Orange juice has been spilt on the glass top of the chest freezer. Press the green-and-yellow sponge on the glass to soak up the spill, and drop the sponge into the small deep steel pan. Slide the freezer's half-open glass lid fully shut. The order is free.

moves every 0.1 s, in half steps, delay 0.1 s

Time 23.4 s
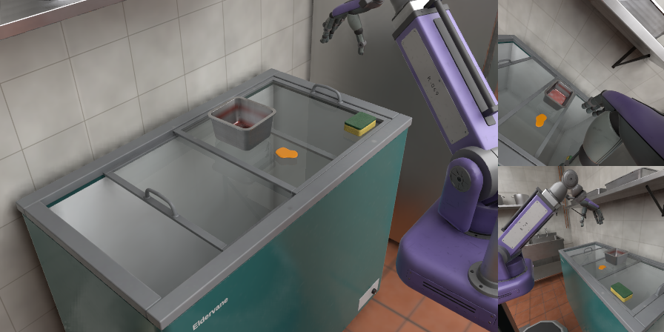C536 R555636572500600500426500567093t515490622i521603619m504605623r487605619l472601598e587601539

hold
R505510509
R510526522
R515548542
R520566557
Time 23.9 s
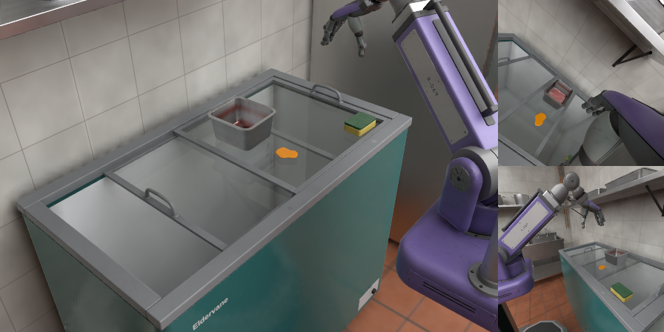C536 R556639575500600500426500567093t515490622i521603619m504605623r487605619l472601598e587603540

R525580565500502500500
R528584567
R528588569
R529588566502502499500
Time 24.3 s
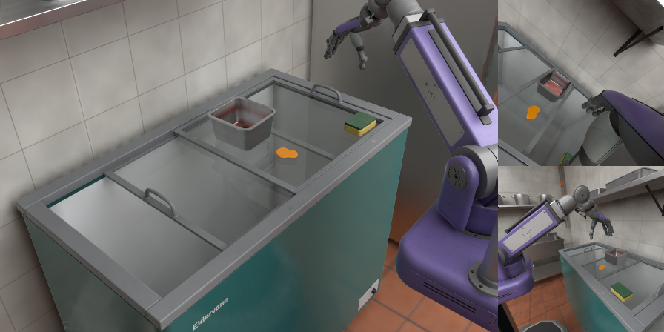C536 R561657589500600499426501567093t515490622i521603619m504605623r487605619l472602598e592618553

R533588563
R536590560
R536594555
R538596554502502499500
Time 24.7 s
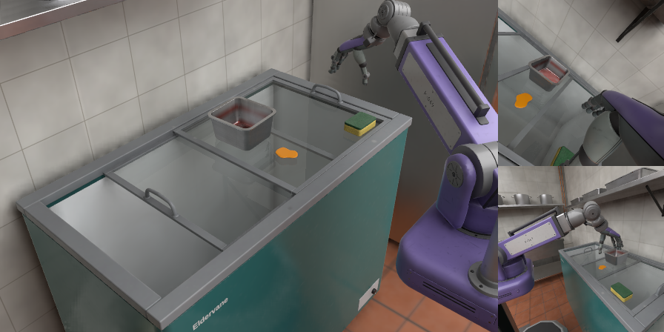C536 R568676601500600499427501568093t515490622i521603619m504605623r487605619l472602598e597632562

R541594549
R541594545502502499500
R544596542
R543594538500502500500
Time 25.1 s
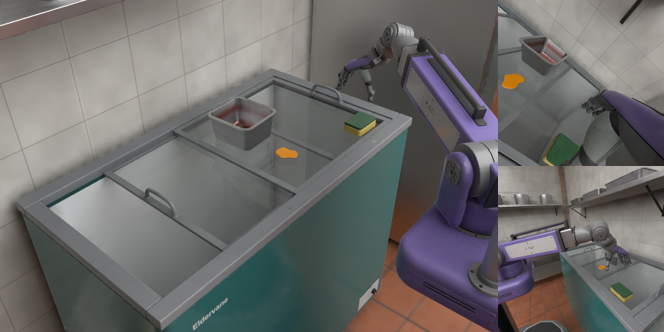C536 R576695611500600500427500569093t515490622i521603619m504605623r487605619l472602598e603648570

R538582531
R531562523502502499500
R520538514
R510516505
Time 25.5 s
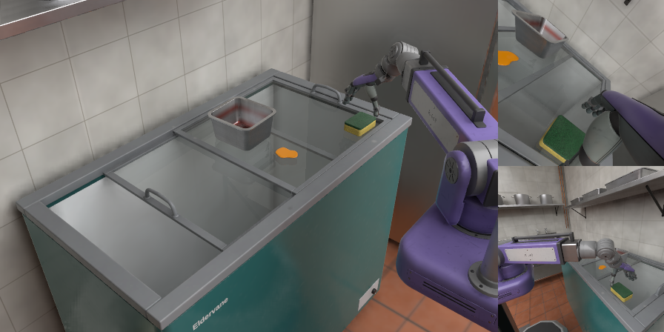C536 R582708616500600500428500569093t515490622i521603619m504605623r487605619l472602598e607657574

hold
hold
hold
R500498500
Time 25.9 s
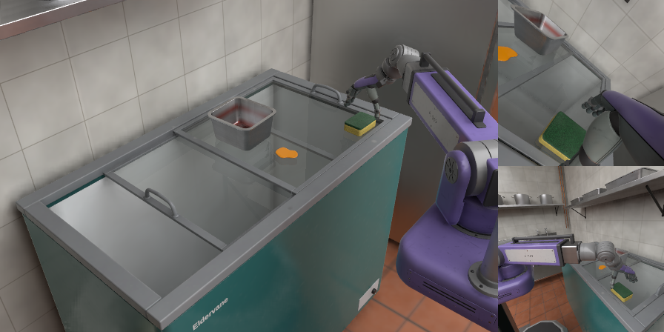C536 R583709616500600500428500570093t515490622i521603619m504605623r487605619l472602598e608659574

hold
R500498500
hold
hold
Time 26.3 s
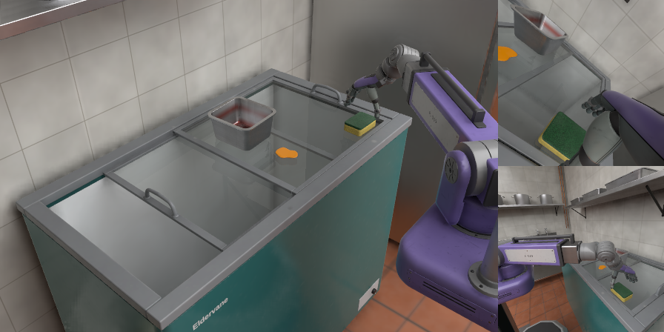C536 R582709616500600500428500570093t515490622i521603619m504605623r487605619l472602598e608659575

R498510501t500502500i500498501m500498500r500498500l500499501
R498524501t500505500i500495502m500494500r500495500l500496502
R498544501t500508500i500492502m500491500r500492500l500494503
R498552501t500510500i500491502m500490500r500490500l500493504
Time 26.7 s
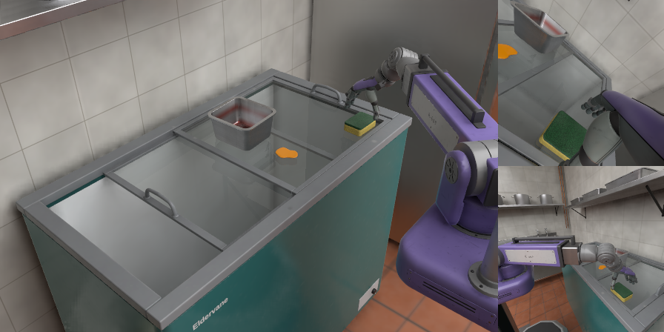C536 R582712616500600500428500570092t515494622i521600620m504601623r488602620l472599600e608661575

R498550501t500511500i500491502m500490500r500489500
R500536500500498500500t500511500i500493502m500489500r500489500l501495502
R502520499t500509500i500492501m500495500r500496500l501494502
Rt500502500m500495500r500496500l500497501
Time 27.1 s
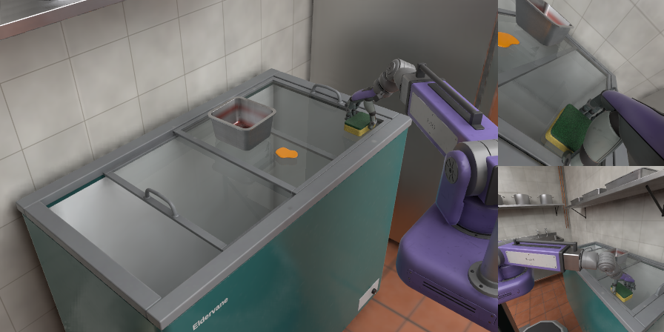C536 R582721617500600500428500569067t515507622i521589623m504588623r488588620l472591603e607668575

Ri500496500r500497500
Rt500501500
Rt500503500
Rt500505500i500495500m500498500r500497500l500498501
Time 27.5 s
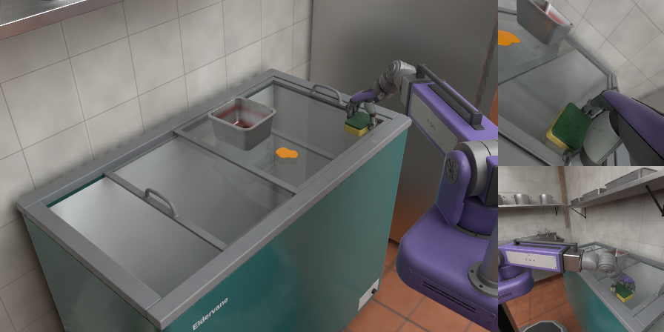C536 R582721617500600500428500569062t515508622i521585623m504585623r488585620l472589604e608669575

Rt501517498i500488500m500494499r500494500l501495502
Rt502525496i499484500m500491499r500493500l501493502
Rt501518497i499489499m500493499r500493500l500491502
Rt500509499i500493500r500494500l500492502
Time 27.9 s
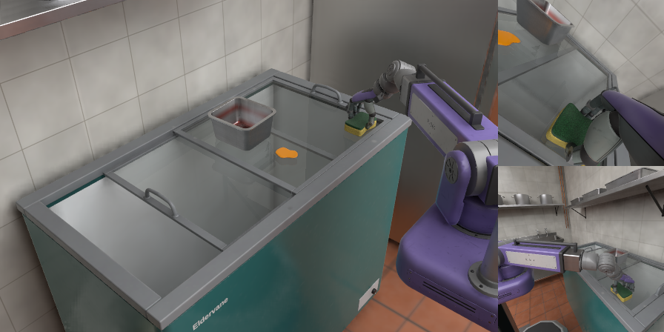C536 R582721617500600500428500569043t516520621i520576623m504579622r488580620l472582606e608669575

Rt500503500m500497500r500493500l500493501
Rt499501500i500497500m500498500
Ri500496499m500497500r500493499l500495501
Rm500497500r500494499
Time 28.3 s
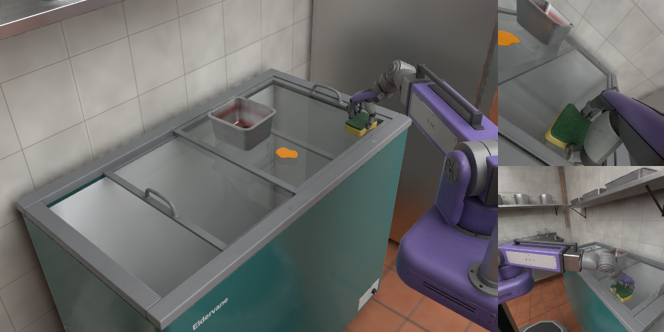C536 R582721617500600500428500569047t516515622i521576623m504578622r487575620l472575607e608669575

Rt500505499i500496500l500497500
Rt500504499i500497500
R499494498m500499500
R492470494500494500500t499503500i500497500
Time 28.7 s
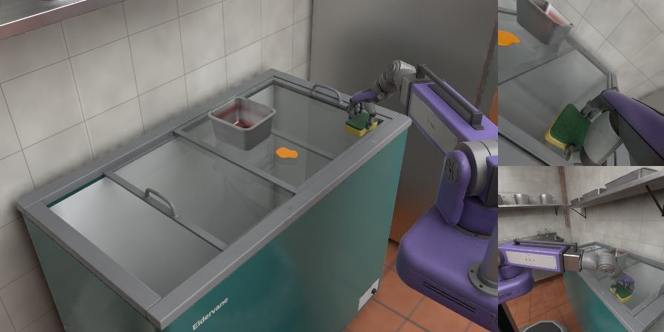C536 R582721617500600500428500569047t516515622i521576623m504576623r487573620l472572608e608669575

R481448488500488500500
R453446474500482500500i500498500
R424460459500480500500t499504499i500497500
R403478447500478500500
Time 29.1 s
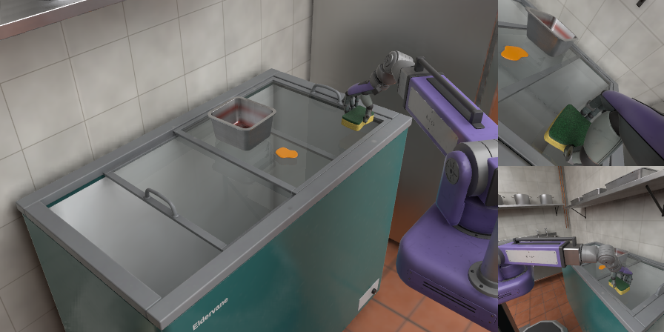C536 R576713613501600500422500562049t516513623i521576623m504576623r487573620l472572608e605663575

R397492443499478503500
R395498442499478503500l500499500
R397500441498478501500r500496500
R395500442500478500500
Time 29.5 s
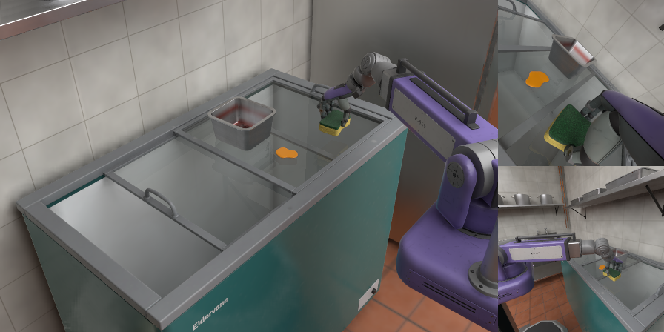C536 R555711602500600500413500550048t516513623i521576623m504576623r487573620l472571608e591661568

R395500442501478502500
R397500441499478503500
R397500443499478503500
R403510447499478503500
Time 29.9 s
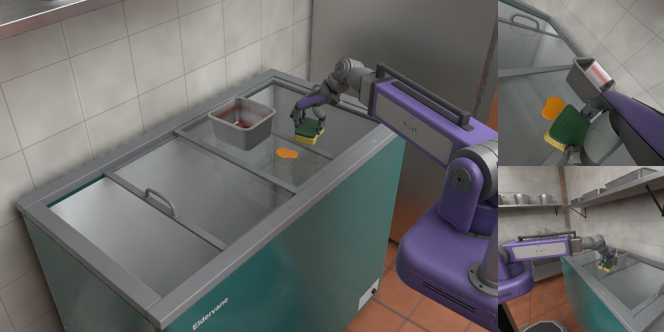C536 R534711590501600500407501536048t516513623i521576623m504576623r487572620l472571608e575661562

R413526452501480502500
R444552469
R476566485500494500500
R497548497
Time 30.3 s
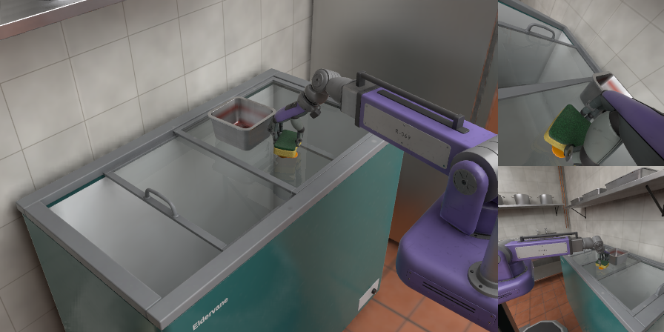C536 R520718582501600501403500526048t516513623i521576623m504576623r487572620l472571608e562665558

R500514500
hold
R503498501
hold
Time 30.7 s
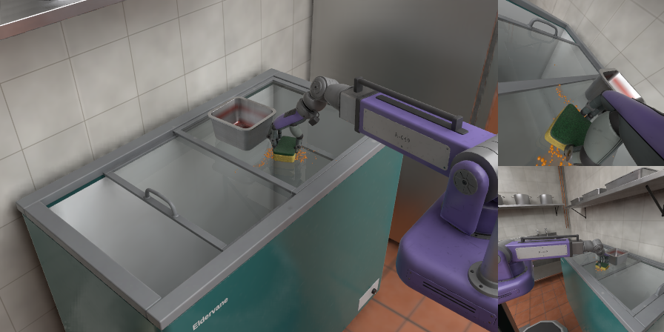C536 R519722582501600500403501525048t516513622i521576623m504576623r487572620l472571608e561670558

hold
hold
hold
hold
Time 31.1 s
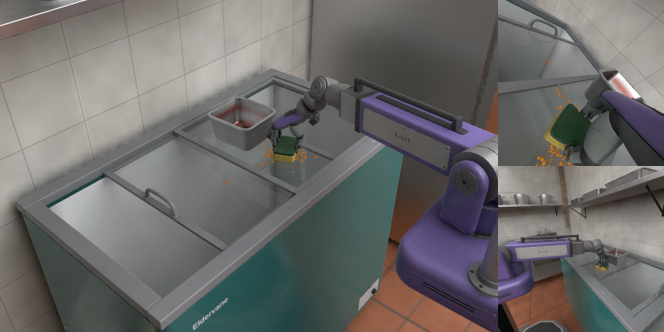C536 R519722582501600500403500525048t516513622i521576623m504576623r487572620l472571608e561670558

hold
hold
hold
hold
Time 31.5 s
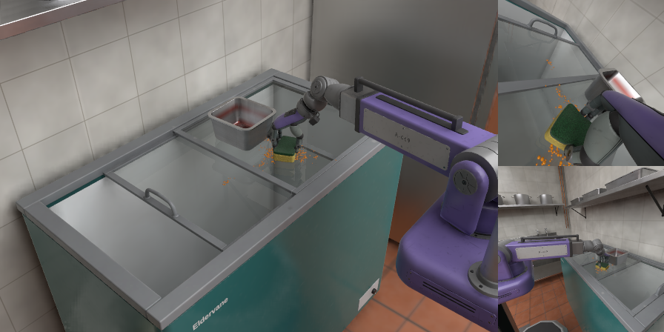C536 R519722582501600500403500525048t516513622i521576623m504576623r487572620l472571608e561670558

R522500490500506500500
R545500482500512500500
R562500491501518502500
R567500508501522502500
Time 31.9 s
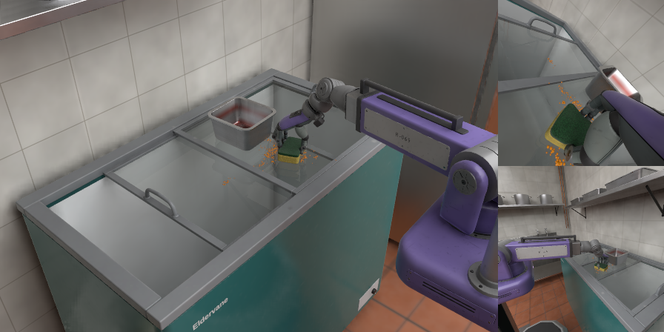C536 R525722580500600500405500530048t516514622i521576623m504576623r487572620l472571608e564669555

R564500531500530500500
R554500540499534498500
R539500546500538500500
R523500543500540500500
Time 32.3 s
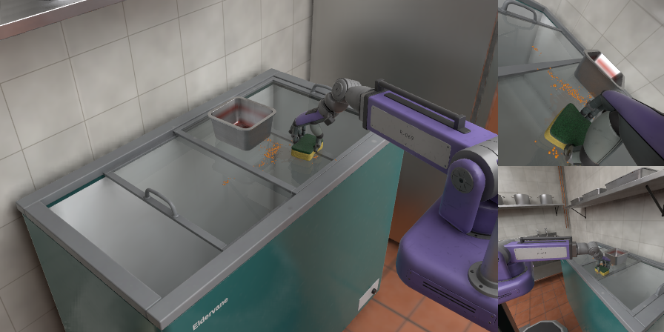C536 R536722586500600500413500549048t517514622i521576623m504576623r487572620l472571608e574669554

R508500542500542500500
R499500539500542500500
R493500534502542499500
R489500529502542499500
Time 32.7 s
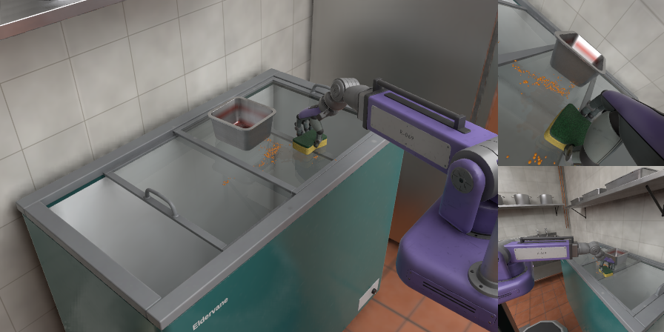C536 R538722594500600499430500572048t517514622i521576623m504576623r487571620l472571608e573669555

R482500521502542499500
R476500515500542500500
R466500506500542500500
R458500496500542500500
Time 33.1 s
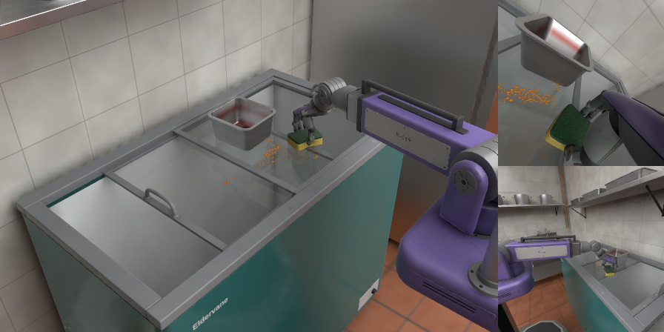C536 R534722598500600499454501589048t516514622i521576623m504576623r487571620l472571608e565669555

R447500482502540499500
R443500469502538499500
R444500454500528500500
R445500441501520502500
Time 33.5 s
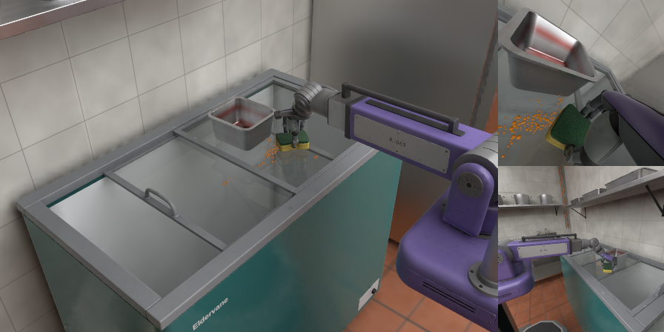C536 R524722594501600500479500598048t516514622i521576623m504576623r487571620l472571608e551670550

R447500434500514500500
R450500435500512500500
R454498442498508501500
R461496450498508501500
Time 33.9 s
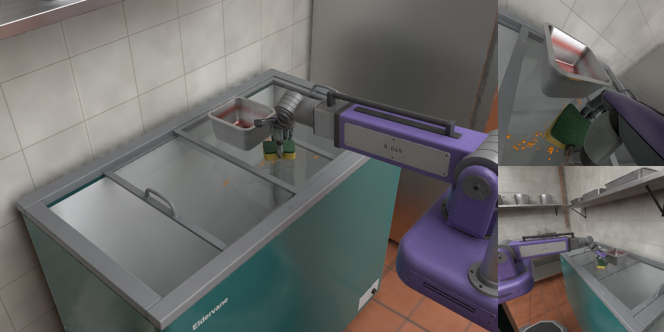C536 R513722582500600500489500599048t516514622i521576623m504576623r487572620l472571608e540670539

R468492458500506500500
R472490461500506500500
R464492453498506501500
R455494444
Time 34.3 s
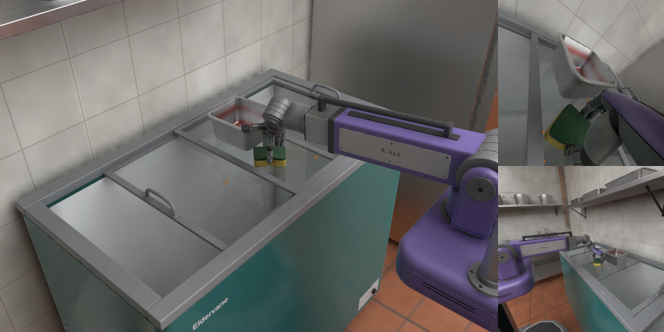C536 R506720573500600500493500600048t516514622i521576623m504576623r487571620l472571608e533669532

R442498442500498500500
R437500448500488500500
R431500454500480500500
R429498461499474503500
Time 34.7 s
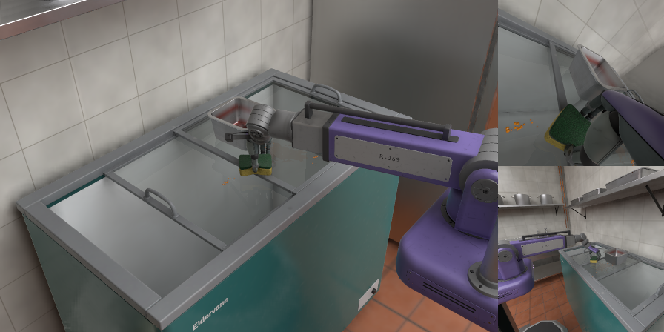C536 R494720562501600500490500599048t516514622i521576623m504576623r487571620l472571608e524668523

R428498464499470503500
R433500466498470501500
R445504470500476500500
R459510479501482502500
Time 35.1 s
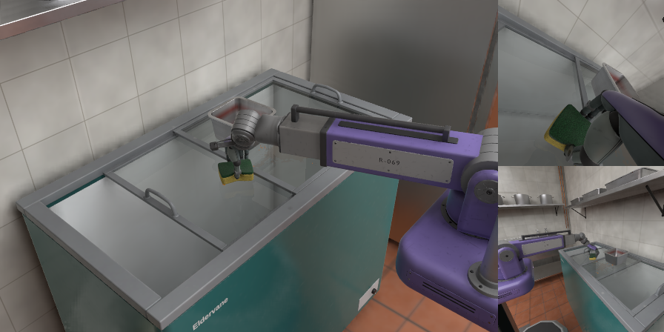C536 R480720555501600500471500596048t516514622i521576623m504576623r487571620l472571608e515668519

R468516482499486503500
R469520483498486501500
R466516482500486500500
R469512483501486502500
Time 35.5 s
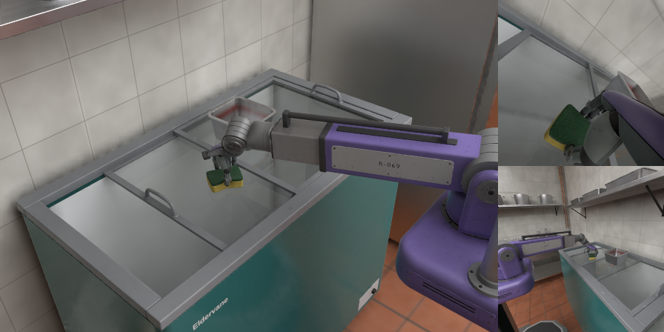C536 R473724551501600500461500592048t516514622i521576623m504576623r487571620l472571608e510671517

R479506488
hold
hold
hold
